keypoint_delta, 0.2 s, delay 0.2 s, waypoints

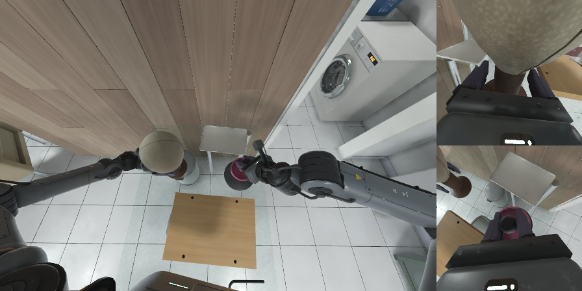R 97 541 189, -37 79 49, 80 0 60, 31. L -206 648 218, 100 9 -2, -2 0 -100, 84. Base. Head 12 64. Camera 714, 0 90 43, 100 0 0

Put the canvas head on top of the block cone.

R500518500525500518475500482 L512502500501500523499500477 B500500500 E501500
